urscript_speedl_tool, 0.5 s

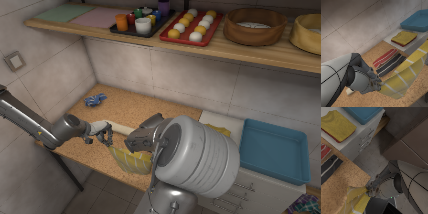R -63 720 434, -53 83 20, 77 56 -29, 0, tips 17 43 136, 26 54 136, 8 50 134, -11 46 60. L -275 720 529, 8 100 -5, -52 0 -86, 0, tips 17 -42 136, 26 -53 135, 8 -52 135, -11 -46 60. Base. Camera 1806, -4 69 72, 100 5 0

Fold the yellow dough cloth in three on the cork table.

speedl(in_tool([0.000, 0.002, 0.001, 0.04, 0.01, 0.08]), a=5) # right
rq_move(255) # right
set_thumb([0.000, 0.000, 0.000]) # right
set_index([0.000, 0.000, 0.000]) # right
set_middle([0.000, 0.000, 0.000]) # right
set_ring([0.000, 0.000, 0.000]) # right
speedl(in_tool([0.000, 0.000, 0.000, 0.00, 0.00, 0.00]), a=5) # left
rq_move(255) # left
set_thumb([0.000, 0.000, 0.000]) # left
set_index([0.000, 0.000, 0.000]) # left
set_middle([0.000, 0.000, 0.000]) # left
set_ring([0.000, 0.000, 0.000]) # left
set_base([0.000, 0.000, 0.000])
